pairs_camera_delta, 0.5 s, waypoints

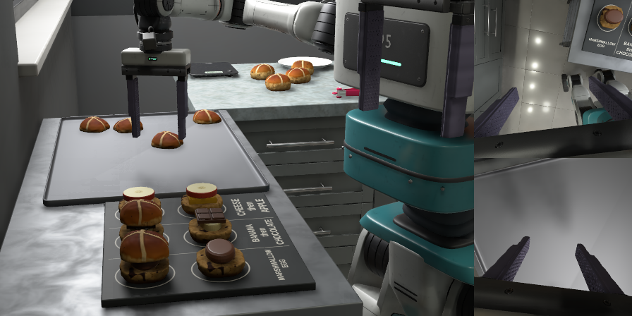R -158 -53 1418, 0 96 29, -99 -4 16, 84. L 195 -53 801, 0 95 30, -48 -26 83, 128. Base. Camera 465, 0 -95 -30

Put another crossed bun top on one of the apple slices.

R: position x=-4 y=-30 z=+165 rotation rx=+0.5 ry=+8.0 rz=+2.6 | L: position x=+0 y=+0 z=+0 rotation rx=-0.1 ry=+0.0 rz=+0.0
